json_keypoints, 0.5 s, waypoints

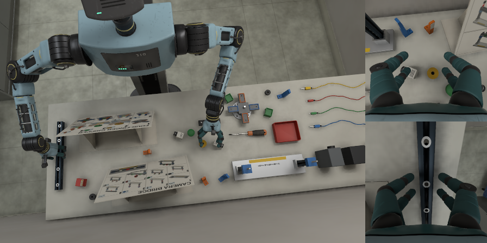R 361 -495 38, 12 0 -99, -2 -100 0, 45, tips 19 -30 131, 19 31 132, -19 31 131, -19 -31 131. L 399 290 120, 70 -10 -71, -15 -99 0, 67, tips 18 42 131, 19 -42 131, -19 -41 131, -19 43 131. Base. Camera 564 125 1315, -23 3 -97, 11 99 1
{"right": {"points": [347.0, -494.7, 157.4, 361.9, -462.5, 38.2, 360.4, -527.4, 38.2], "thumb": [18.6, -30.1, 131.1], "index": [18.6, 31.0, 131.5], "middle": [-18.6, 31.0, 131.0], "ring": [-18.6, -30.8, 131.1]}, "left": {"points": [315.0, 302.1, 204.8, 392.3, 246.5, 119.7, 405.2, 332.7, 119.9], "thumb": [18.4, 41.6, 130.9], "index": [18.6, -41.7, 130.8], "middle": [-18.6, -41.4, 130.6], "ring": [-18.6, 42.6, 131.1]}, "base": [0.0, 0.0, 0.000]}

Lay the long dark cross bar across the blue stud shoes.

{"right": {"points": [347.5, -493.8, 139.6, 362.6, -471.4, 20.5, 361.6, -517.6, 20.6], "thumb": [18.6, -20.7, 131.1], "index": [18.6, 20.4, 131.6], "middle": [-18.6, 22.0, 131.0], "ring": [-18.6, -21.8, 131.1]}, "left": {"points": [315.0, 302.7, 204.5, 392.3, 246.8, 119.4, 405.3, 333.7, 119.6], "index": [18.6, -42.9, 130.8], "middle": [-18.6, -41.9, 130.5], "ring": [-18.6, 42.7, 131.0]}, "base": [0.0, -0.1, 0.000]}
